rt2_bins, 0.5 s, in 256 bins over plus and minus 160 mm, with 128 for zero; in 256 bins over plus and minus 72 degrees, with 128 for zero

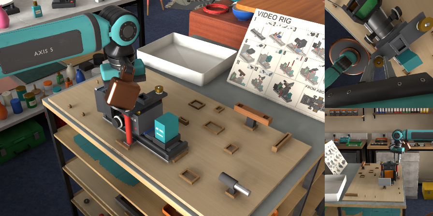R 466 -190 163, 1 0 -100, 70 -72 1, 24. Base. Camera -151 -637 665, 73 39 -57, 47 -88 -1

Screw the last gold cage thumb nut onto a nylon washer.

0 128 128 128 129 128 53 255 128 128 128
